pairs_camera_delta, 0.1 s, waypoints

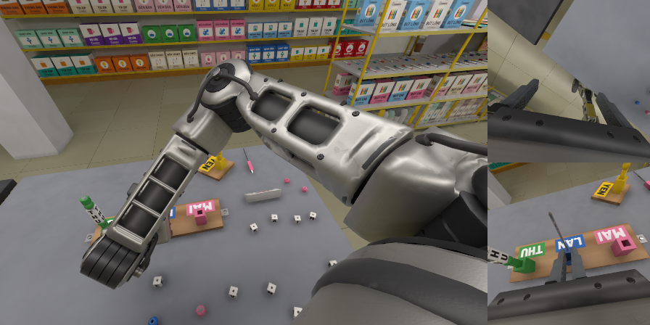R -219 136 498, -17 0 98, 97 -15 17, 11. L -506 260 155, 0 76 65, 77 -41 48, 110. Base. Camera 500, 0 -76 -65

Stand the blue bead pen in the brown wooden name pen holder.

R: position x=-1 y=-2 z=+0 rotation rx=-1.2 ry=+0.3 rz=-0.3 grip=-10 | L: position x=+1 y=-1 z=-1 | base forward=+0 left=+0 turn_left=+0.0
